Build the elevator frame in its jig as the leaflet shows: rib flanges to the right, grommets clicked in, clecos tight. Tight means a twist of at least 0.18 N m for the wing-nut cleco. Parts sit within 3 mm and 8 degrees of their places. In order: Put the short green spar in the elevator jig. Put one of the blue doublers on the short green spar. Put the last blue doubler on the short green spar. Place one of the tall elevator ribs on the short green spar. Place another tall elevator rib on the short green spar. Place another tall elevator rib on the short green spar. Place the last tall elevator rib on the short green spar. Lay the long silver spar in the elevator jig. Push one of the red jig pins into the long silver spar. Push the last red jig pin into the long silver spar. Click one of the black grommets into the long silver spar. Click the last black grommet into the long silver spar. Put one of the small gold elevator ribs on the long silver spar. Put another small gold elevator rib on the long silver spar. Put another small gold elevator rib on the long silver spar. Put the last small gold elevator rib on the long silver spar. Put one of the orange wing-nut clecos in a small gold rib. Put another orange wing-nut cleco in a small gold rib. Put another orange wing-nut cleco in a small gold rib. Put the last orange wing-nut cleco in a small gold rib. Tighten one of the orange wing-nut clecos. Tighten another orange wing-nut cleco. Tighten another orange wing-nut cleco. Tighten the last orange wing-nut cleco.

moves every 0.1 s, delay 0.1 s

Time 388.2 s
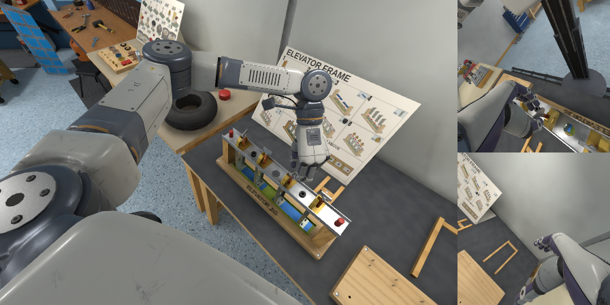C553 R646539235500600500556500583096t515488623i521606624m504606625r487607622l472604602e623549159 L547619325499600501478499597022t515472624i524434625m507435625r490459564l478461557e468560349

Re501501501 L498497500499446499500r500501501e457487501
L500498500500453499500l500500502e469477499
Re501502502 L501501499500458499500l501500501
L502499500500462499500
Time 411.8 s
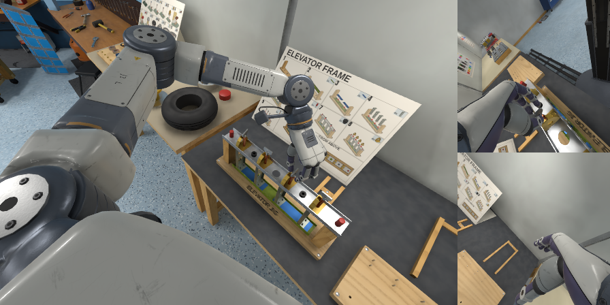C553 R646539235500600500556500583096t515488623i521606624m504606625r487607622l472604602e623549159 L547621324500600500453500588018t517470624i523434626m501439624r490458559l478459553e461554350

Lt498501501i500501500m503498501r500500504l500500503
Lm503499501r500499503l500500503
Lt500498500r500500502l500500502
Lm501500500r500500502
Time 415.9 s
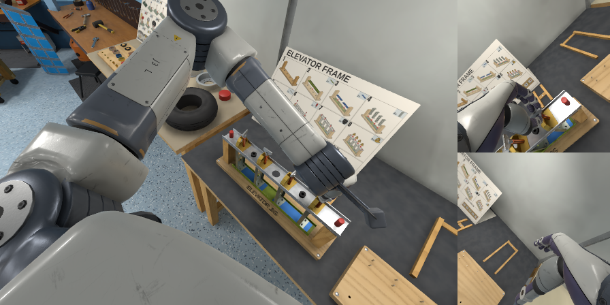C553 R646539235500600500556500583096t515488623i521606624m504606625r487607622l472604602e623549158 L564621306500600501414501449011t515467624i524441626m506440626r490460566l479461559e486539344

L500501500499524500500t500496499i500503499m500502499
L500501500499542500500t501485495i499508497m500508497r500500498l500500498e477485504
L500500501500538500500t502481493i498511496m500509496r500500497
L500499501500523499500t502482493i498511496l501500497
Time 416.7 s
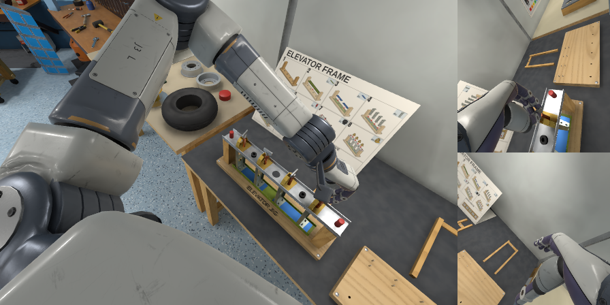C553 R646540235500600500556500583096t515488623i521606624m504606625r487607622l472604602e623550158 L564622306500600500401500511000t515460623i524444625m506446624r490460561l479460555e478530344

L500500500500513500500t501491497i498507497l500500498
L500501500500513500500t501493498i498506498m500502499r500499497l500499498e517473483
L501500500500513500500t500496499i499504499m500501500l500499498e512482488
L501500501500513500500e496509505
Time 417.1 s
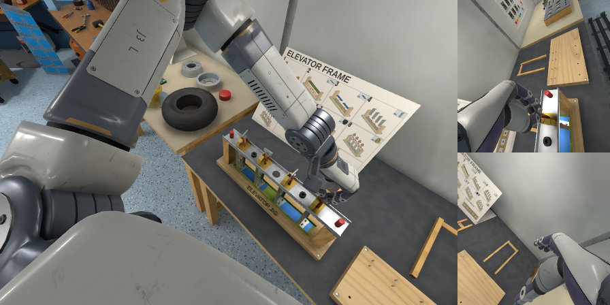C553 R646540235500600500556500583096t515488623i521606624m504606625r487607622l472604602e623550158 L564621306500600500405500531000t516461624i524444626m506447624r490459558l479460553e483520339

L501501500500514500500t500497499m501500500r499499499l500499499
L499501501500515500500t500497499i499503498m500499500l500499500e478547523
L499501501500515500500t500498499i500502499m500498501r500499501l500500501
L500501500500514500500t500499500m500498501r500500502l500501502e485541513
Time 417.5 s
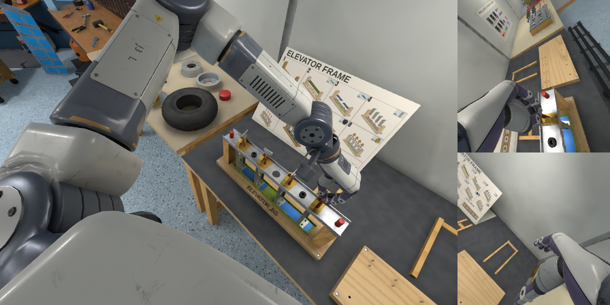C553 R646539235500600500556500583096t515488623i521606624m504606625r487607622l472604602e624550158 L564621306500600500413500549002t515462624i524444626m506446624r490458557l478459552e479530344

L501500499500515500500t500498499i499504498m500499500r500500503l501501502
L500500499499515500500t500495498i499506498m500502499r500500501e493534506
L500501500499519500500i499505498m500502499r500500499l500499499e497539504
L500501501500533500500t500493498e510545499
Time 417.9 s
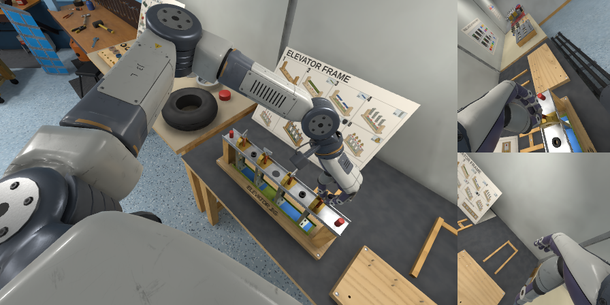C553 R646539235500600500556500583096t515488623i521606624m504606625r487607622l472604602e623550159 L564621306500600500426500567002t516462624i524444625m506446624r490458560l479460554e474545348

L500501501501548500500t500492498i499505498m500501499
L501501500500556500500t500492498i499506498m500502499
L502501499500558500500t500491497i498507498r500499499e547509483
L501501499500558500500t500490497i498508498m500503499
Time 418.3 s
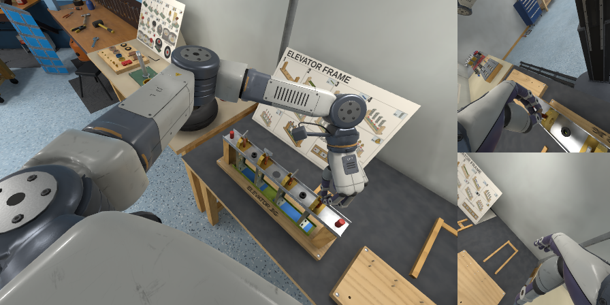C553 R646540235500600500556500583096t515488623i521606624m504606625r487607622l472604602e623550158 L564622306500600499486501599001t516461624i524444625m506447624r490458558l478459553e483561345

L501501499501558500500t500491497r500499498l500500499e551498475
L500501499501558501500t500492498i499507498e550490472
L501501500501558501500t500495498i499504498m500501499
L501501500501558500500t500498500i500501500m499500500r500500501e535499475
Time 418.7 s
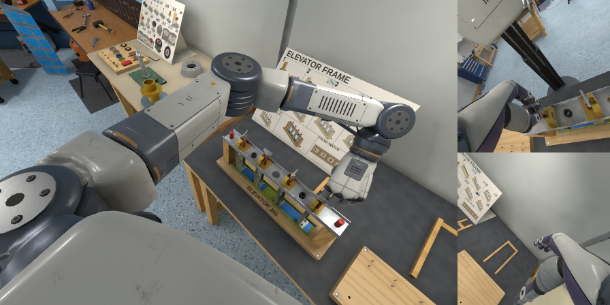C553 R646540235500600500556500583096t515488623i521606624m504606625r487607622l472604602e623550158 L564622306500600499565501576000t516461624i524445626m507447624r490457557l478459552e503561336

L501501500502553500500t500501500i500498500m500498500l500500501
L501500500502532500500t500503500i500497500m500496500
L501501500502512500500t499506499i500494499m501494500
L500501501t498510500i500491499m500491501r500502503l500500502
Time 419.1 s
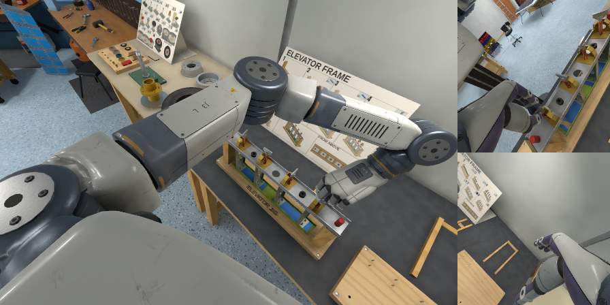C553 R646539235500600500556500583096t515488623i521606624m504606625r487607622l472604602e623549159 L564621306500600499597500526006t517464624i524441626m506444624r490457558l478459552e513559329

Lt499508500i500493499m500492501r500501503l501502503
Li500497500m500494501l501502504
L500498500500495500500t500501501m500497501r500500502l501500502
L500492501500475500500r500500502l500500502
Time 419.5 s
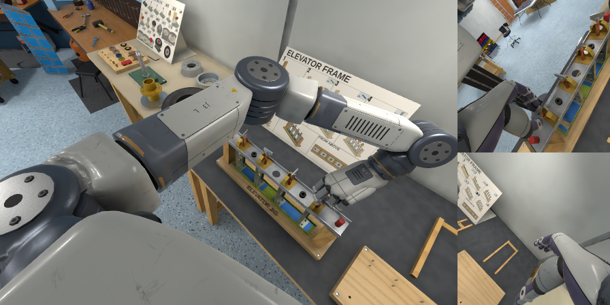C553 R646539235500600500556500583096t515488623i521606624m504606625r487607622l472604602e623549158 L564621306500600500597500526022t515472624i524434625m507435625r490458561l478461556e514559328

L500488502501455500500l500500502e481502516
L499491502500446500500r500500502e471503522
L499497501500444500500r500500502l500500502e465505524
L499500501499444500500
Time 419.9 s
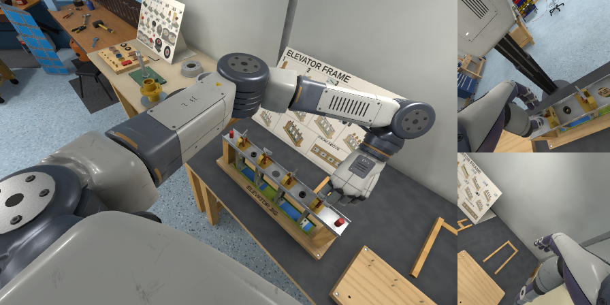C553 R646539235500600500556500583096t515488623i521606624m504606625r487607622l472604602e623549158 L564618306500600501562500578022t515472625i524435625m507435625r490459563l478461558e506560334

L500499500499444500500r500500502l501500501e455503524
L500500500500444500500r500501501
L500500500500445499500r500501501e452494519
L499500500500446499500r500501501
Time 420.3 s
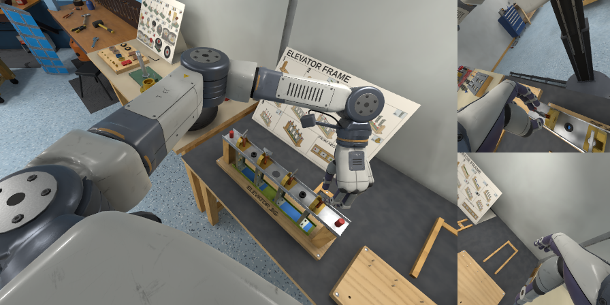C553 R646539235500600500556500583096t515488623i521606624m504606625r487607622l472604602e623550158 L564618306498600501485499599022t515472625i524435625m507435625r490459565l479461559e488561344

L499499499499448499500e462481511
Re499499499 L500499499499455499500e473470507
L500500499500462499500
L500500500501466499500
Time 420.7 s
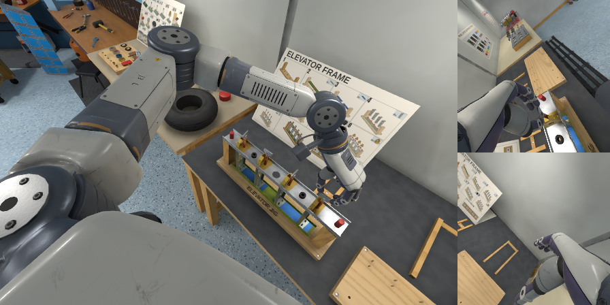C553 R646540235500600500556500583096t515488623i521606624m504606625r487607622l472604602e623550158 L564618306499600500424499566022t515472625i524435625m507435625r490460566l479461559e473554348

L500500499500468499500
L500500499500470499500e498490499
L500500499500471500500e496514502
L500501500500469500500t500494500i500505500m500505500e496534503
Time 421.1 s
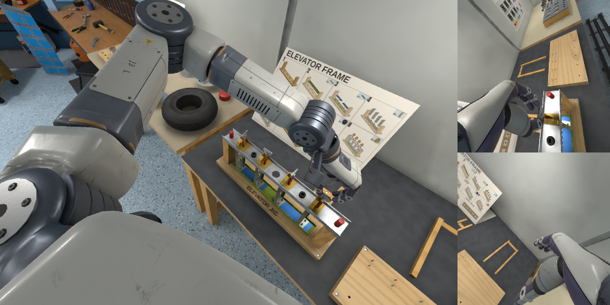C553 R646540235500600500556500583096t515488623i521606624m504606625r487607622l472604602e623549158 L564618306500600500403500525022t515472625i524435625m507435625r490460566l479461559e471543348

Re501501502 L500506501500461500500e503547501
L500512501501454500500t500494500i500505500m500505500e516545496
L502509500501474499500t500494500i499500500m500505500e512521497
L502504499501505499500t500496499i499502500m500502500
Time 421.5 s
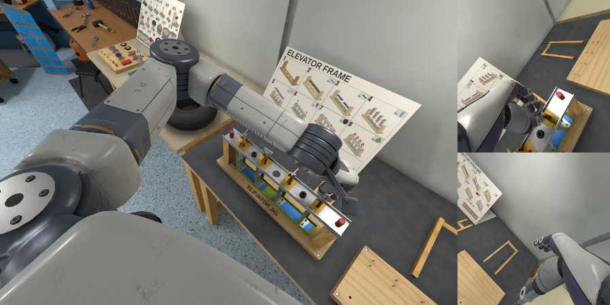C553 R646539235500600500556500583096t515488623i521606624m504606625r487607622l472604602e624550158 L564621306500600500405500470011t516466625i524440625m506440625r490460566l479461559e472560348

L500502500500527500500t501485495i499508498m499507497r500500498l500500499
L498501501500536501500t501487495i499508498r500500497l500500497
L499501501500538500500t500491497m500504498
L501501501499537500500t500493498i499507498r500500497
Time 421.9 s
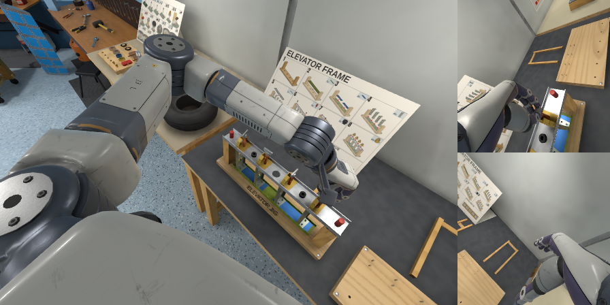C553 R646539235500600500556500583096t515488623i521606624m504606625r487607622l472604602e624550158 L564621306500600501400499509001t516459623i524441625m506445623r490460564l479461557e470557349

L501500500499535500500t500492497m500502499l500499498
L501500500499534500500t500491497i499508498m500503499r500499497
L501500500499535500500t501489496i499508497m500504498l500499498e511510498
L501500500499539500500t501488496i498508497r500499498l500499498
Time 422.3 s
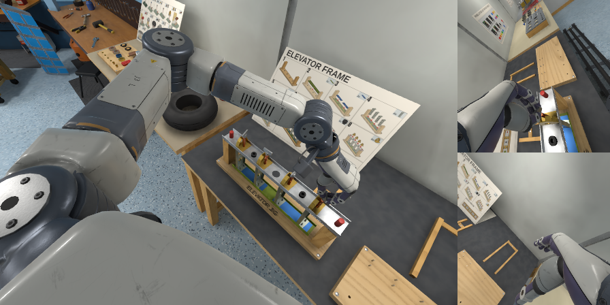C553 R646540235500600500556500583096t515488623i521606624m504606625r487607622l472604602e623550158 L564621306500600500418500557001t516460623i524442626m506446623r490459561l479460555e470555349

L501500500500543500500t501487495i498509497m499505498r499499498l500499498
L500501500500548500500t501488495i498508497r499499497l500499498e531517491
L500501499500554500500t500489496m500504498l500500498
L501500499500559501500t500490497m500503499r500499498l500500498e550506481
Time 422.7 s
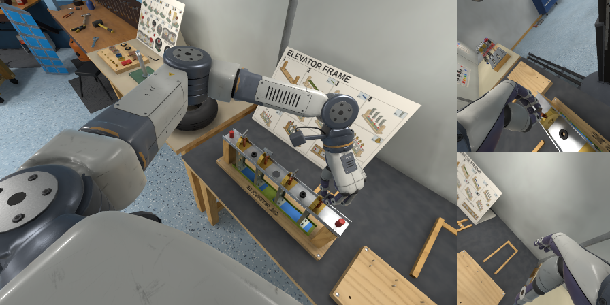C553 R646539235500600500556500583096t515488623i521606624m504606625r487607622l472604602e623550158 L564621306500600500469500595000t516459623i523442625m506446623r490458558l478458553e479562346

L501500499500560501500t500491497i499507498
L501500500501560501500r500499499e550497474
L500501500501561500500t500492497i499506498m500502499e546492473
L500501500501560500500t500496499i500503499m500501500
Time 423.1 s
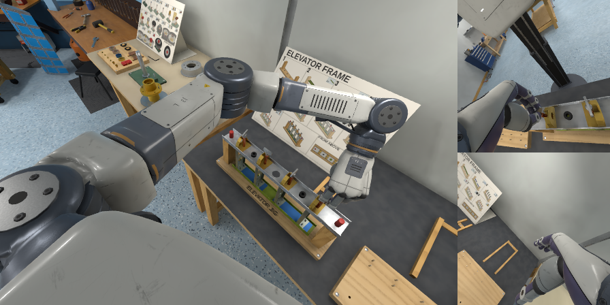C553 R646539235500600500556500583096t515488623i521606624m504606625r487607622l472604602e623550158 L564621306500600499553500585000t516460624i523442626m506446624r490457556l478458551e499563338

L500500500502560501500t500500501i500500499m500500499e534489475
L500500500502547501500t500502500i500498500m500498500
L500501501502524501500t500504500i499496500m500495500
Lt499510499i500493500m500491501r500501502l500501501
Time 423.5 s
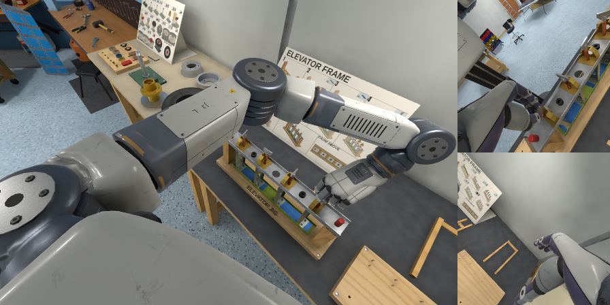C553 R646540235500600500556500583096t515488623i521606624m504606625r487607622l472604602e623550159 L564621306500600500596500527004t517461624i524440626m506445623r490457556l478458551e513560329

Lt498511499i500492499m500492501r500503504l501503503
Lt499508500i500496500m500494501r500502506l501502505
L500500500500500500500t499503501i501500500r500501504
L500496499500487500500i500502501m500498501r500500503l500500502
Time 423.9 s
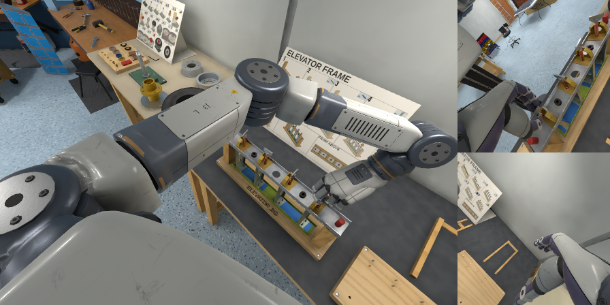C553 R646539235500600500556500583096t515488623i521606624m504606625r487607622l472604602e623549158 L564621306500600501597500525022t515472624i523433625m506436625r490460561l479461555e514559328

L500490499500465499500i500501500r500500502l500500502e485500513
L500489500500449499500r500500502e475501520
L499494501499444500500r500500502e466503524
L499498501499443500500r500500502l501500502e461506525
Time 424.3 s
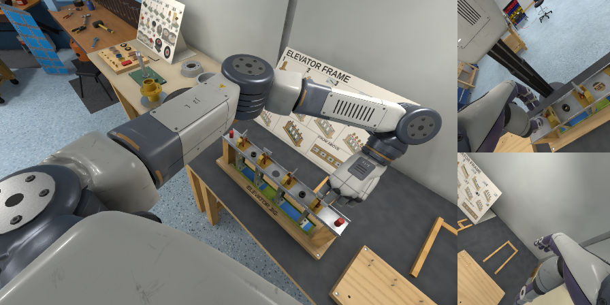C553 R646540235500600500556500583096t515488623i521606624m504606625r487607622l472604602e623550158 L564618306500600501571499571022t515472625i524434625m506435625r490460564l478461557e508560333

L499500501500443500500r500500502
L500499500500443499500e451502524
L500500500499442499500l500500501
L500499500499443499500e450490518
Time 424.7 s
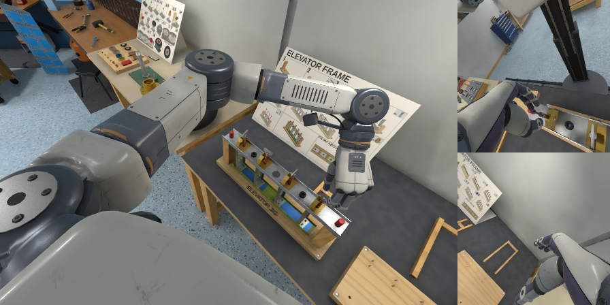C553 R646539235500600500556500583096t515488623i521606624m504606625r487607622l472604602e623549158 L564618306499600501495499600022t515472625i524434625m506435625r490460566l479461559e490561343

L499500500500444499500
L499500500500449499500e468472509
L500500499499459499500
L501499499500467499500e490470501
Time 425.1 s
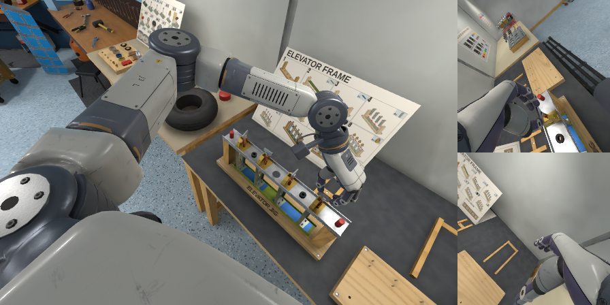C553 R646540235500600500556500583096t515488623i521606624m504606625r487607622l472604602e623550158 L564619306499600500427499568022t515472625i524434625m506435625r490460566l479461559e474555348

L500500499500469499500
L500500499500469500500e498485499
L499500499499469500500e496509501
L500500500499468500500e495529503
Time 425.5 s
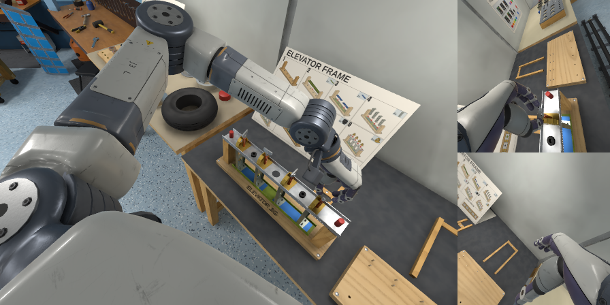C553 R646539235500600500556500583096t515488623i521606624m504606625r487607622l472604602e623549158 L564618306499600500404499529022t515472625i524434625m506435625r490460566l479461559e471544348

Re500499500 L500502500500464500500t500494500i500505500m500505500e499544501
L500508501501455500500e511549497
L501512500501457499500t500494500i500505500m500505500
L502508500500484499500t500494500i500501500m500505500
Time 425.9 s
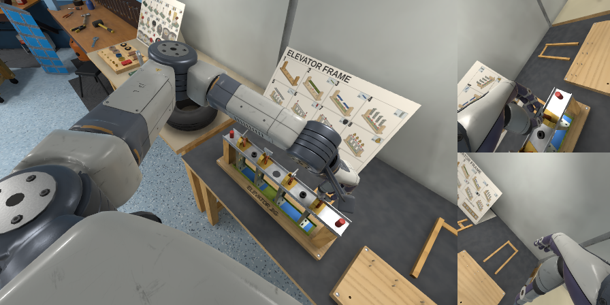C553 R646539235500600500556500583096t515488623i521606624m504606625r487607622l472604602e624549158 L564620306500600499404499472013t515467625i524438625m506439626r490460566l479461559e471560348

L501504500500516500500t501492498i500504499m500504499
L499502500501537501500t500498500i500501500m500502500e485478505
Re500500499 L498501500500545501500t500495498i500503499m500502499e493456504
L499500501500542500500t501487495i499508497m500506497r500500498l500499498e502448500
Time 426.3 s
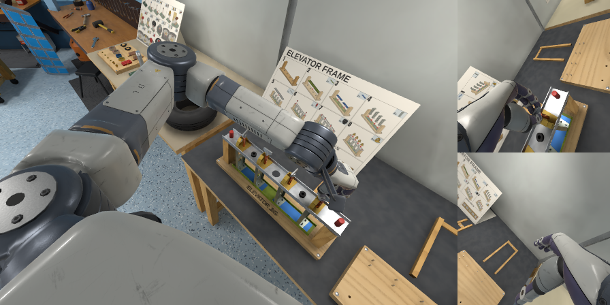C553 R646539235500600500556500583096t515488623i521606624m504606625r487607622l472604602e624550158 L564622306499600500400499498007t515463625i524439626m506443625r490460566l479461559e470561349

L501500502500535499500t502479491i498512496m500509495r500500497l501500497
L502500501500532500500t502479492i498512496m500509496l501500497
L501500500499532500500t501480492i498512496m499509496r500500497l501499498e506506499
L500500500499533500500t501481492r500500497l501500498
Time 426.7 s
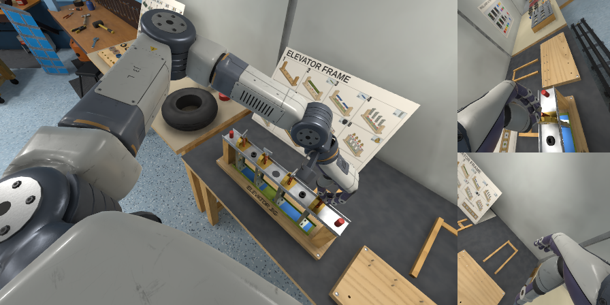C553 R646540235500600500556500583096t515488623i521606624m504606625r487607622l472604602e623550158 L563622306499600501413499548000t516459623i524442625m507446624r490460563l479461557e471547349

L500500500499533499500t501482492l500500498
L501501500500538500500t501486494i498510496m500506497r500500497l500500498
L501501500500546500500t500488495i498509497m500505497l500500498e530521492
L501500499500551500500t500489496i498508497m500505498r500499497l500499498
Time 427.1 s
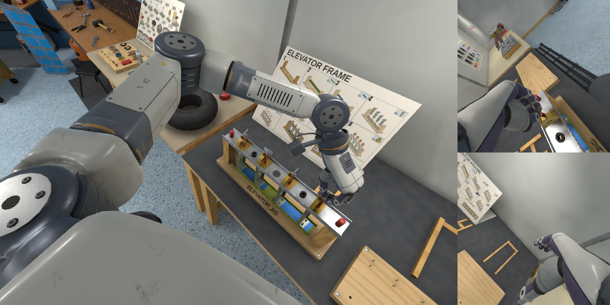C553 R646539235500600500556500583096t515488623i521606624m504606625r487607622l472604602e624549158 L564621306500600500450500586000t516459623i524442625m506446624r490460560l479460554e476556348

L501500499500553500500t500490496m500504498l500499498e544509484
L500501499500554500500i499507497r500499498
L500501500501554501500t500490497i499507498r500499498l500499499e548498477
L500500500501553501500l500499499
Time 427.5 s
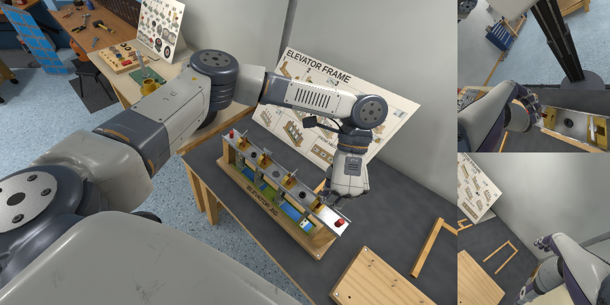C553 R646540235500600500556500583096t515488623i521606624m504606625r487607622l472604602e623549158 L564622306501600499525501597000t516459623i524442625m506447624r490459557l479459552e492561342

L500500500501553500500r499499499
L500501500501554500500t500495498i499504499m500502499e535493476
L500501500502554500500t500500499i500500499m500501500r500500501l500501501e527496479
L500501500502542501500t500502500i500498500m500498500
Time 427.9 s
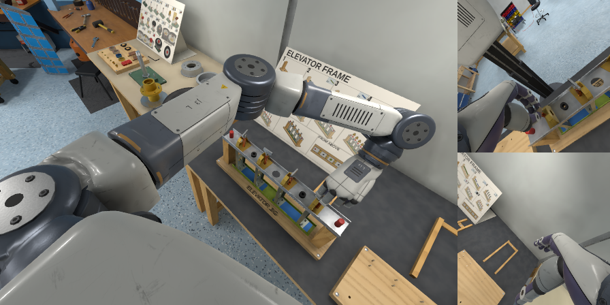C553 R646539235500600500556500583096t515488623i521606624m504606625r487607622l472604602e623550158 L564621306501600499586500552001t516460624i524441625m506446624r490458556l478458551e508560332

L500501500502521501500t500504500i500496500m500495500
L500500501502506500500t499509500i500493500m500490500r500500502l500500502
Lt498511500i500492500m500491501
Li500496500r500501506l501501505
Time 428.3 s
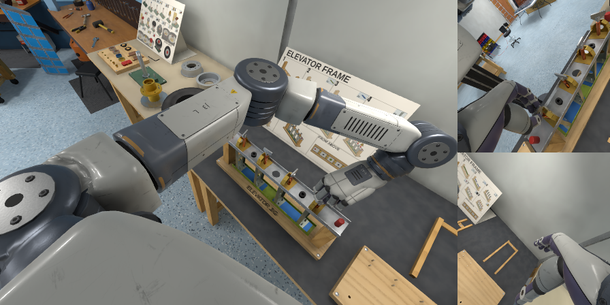C553 R646539235500600500556500583096t515488623i521606624m504606625r487607622l472604602e623550158 L564622306500600500597500525013t516466624i524436625m506440624r490458558l478459553e513560328

Lt499504501i500501500m500497501r500501504
L500499500500496500500r500500504l500500503
L501494500500477500500r500500502l500500502
L501489501500456500500r500500502e483496515
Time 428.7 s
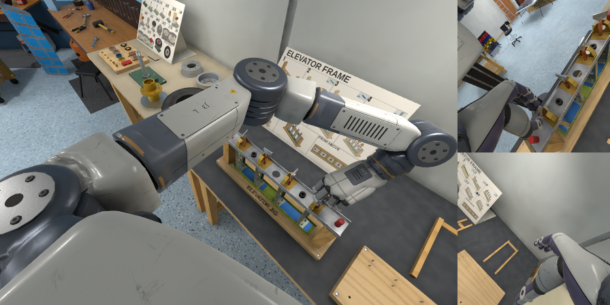C553 R646540235500600500556500583096t515488623i521606624m504606625r487607622l472604602e623550158 L564621306500600500595500531022t515472624i524435625m506435625r490459563l478460557e513559329

L500491502500446500500r500500502e474493521
L499496502500443500500r500500502l500500501
L499499500499442500500r500501501
L499500499499443500500
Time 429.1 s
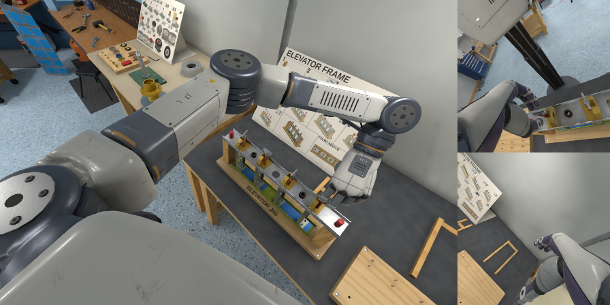C553 R646540235500600500556500583096t515488623i521606624m504606625r487607622l472604602e623550158 L564619306500600501545499589022t515472625i524435625m506435625r490459566l478460559e503559336

L500499500500443499500l501501501e449502523
L500500500500443499500
L500499500499445499500e456488515
L500499500499449499500
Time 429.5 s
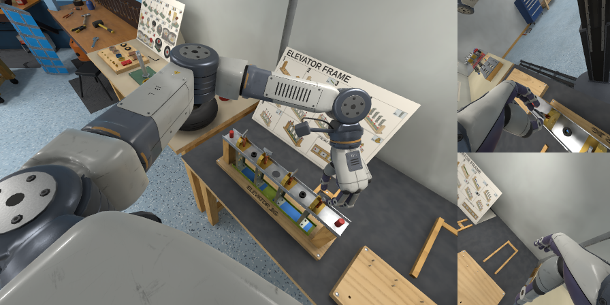C553 R646539235500600500556500583096t515488623i521606624m504606625r487607622l472604602e623550158 L564618306499600501464499593022t515472625i524435625m506435625r490460566l479461560e483560346

L500499499500456499500
L500500499500463499500e484474503
L500500499500468499500
L500500499500470500500
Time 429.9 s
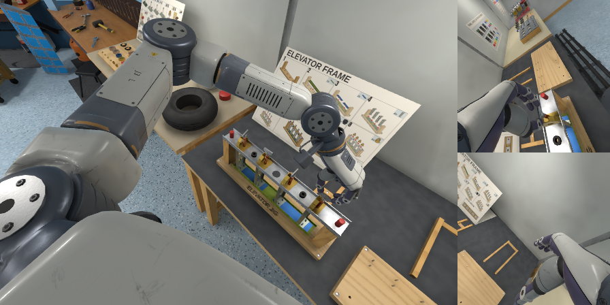C553 R646539235500600500556500583096t515488623i521606624m504606625r487607622l472604602e623549158 L564618306499600500414499550022t515472625i524435625m506435625r490460566l479461560e471548349

L499500499500469500500e497492500
L499500499500468500500e495516502
L500500500500467500500e497534503
L501504501500462500500t500494500i500505500m500505500e504548499
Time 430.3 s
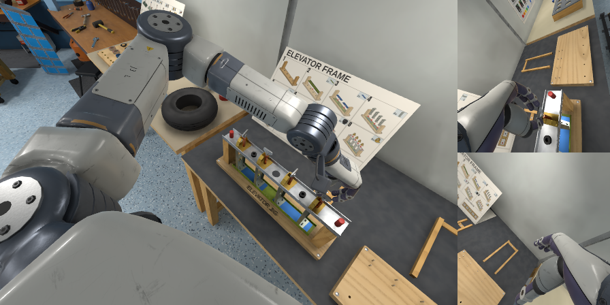C553 R646539235500600500556500583096t515488623i521606624m504606625r487607622l472604602e623549158 L564618306499600500401499513022t515472625i524435625m506435625r490460566l479461560e470547349

L501510501500452499500e516550494
L501512500501463499500t500494500i500505500m500505500
L502506499501495499500t500495500i500505500m500505500
L501502500501523500500t500496499i500502500m500502500
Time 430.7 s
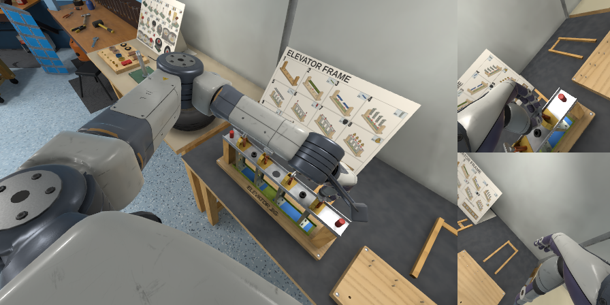C553 R646539235500600500556500583096t515488623i521606624m504606625r487607622l472604602e623549158 L564621306500600500407500462011t515466625i524440625m506440625r490460566l479461560e474565347

L498501501500538501500t502483494i498508497m500508497r500499498l500500498
L498501501500542501500t503471486i497514494m499512493r500500497e489475504
L499501500499540500500t503471486i497516493m499512493l501500497e497465503
Re500500500 L501500500499535500500t502478490i498516494r500500497e505464500
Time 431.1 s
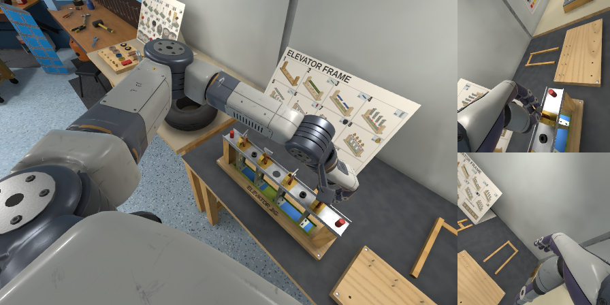C553 R646539235500600500556500583096t515488623i521606624m504606625r487607622l472604602e624549158 L564622306499600500401499514000t516458622i523442625m506446623r490460564l479461558e470559349

L502500501499533500500i497516493m500510495r500500497l501499497
L502500501500533499500r500500497
L501500501499534499500t501480491i497514494m500509496r500500497l500500498
L500500500499536500500t501482492i499513495m500508496r500500497l500500498e514520497
